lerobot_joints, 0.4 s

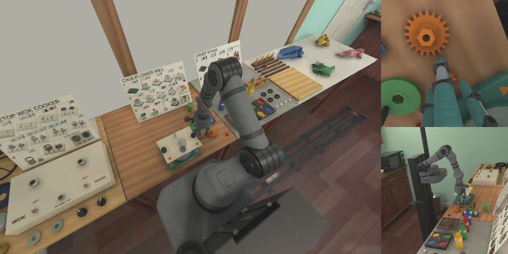R joints 94 -89 53 112 -4 19 71, 392 -182 25, -1 0 -100, -99 -16 1, 50. Torso joints 872. Base. Head -31 55. Camera 2 132 834, 49 -29 -82, -52 -86 0
{"j1.pos": 93.7, "j2.pos": -89.3, "j3.pos": 52.6, "j4.pos": 111.6, "j5.pos": -4.1, "j6.pos": 18.9, "j7.pos": 70.9, "grip.pos": 39, "t1.pos": 871.8, "forward.pos": 0.0, "left.pos": 0.0, "turn_left.pos": 0.0, "pan.pos": -31.1, "tilt.pos": 55.3}

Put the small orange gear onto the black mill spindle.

{"j1.pos": 93.8, "j2.pos": -89.5, "j3.pos": 54.4, "j4.pos": 111.3, "j5.pos": -3.6, "j6.pos": 17.1, "j7.pos": 71.5, "grip.pos": 39, "t1.pos": 871.8, "forward.pos": 0.0, "left.pos": -0.1, "turn_left.pos": 0.0, "pan.pos": -31.1, "tilt.pos": 55.4}
